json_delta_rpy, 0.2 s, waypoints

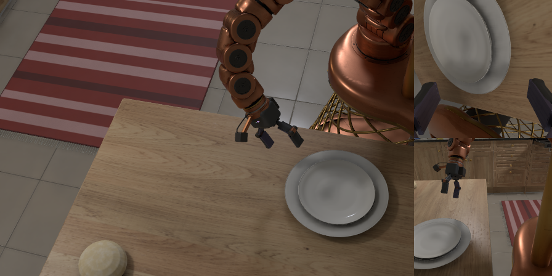R 246 475 131, -57 17 -80, 77 -23 -59, 96. Camera 49 1401 1447, 25 -55 -80, -95 -28 -10

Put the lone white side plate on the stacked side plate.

{"done": true}
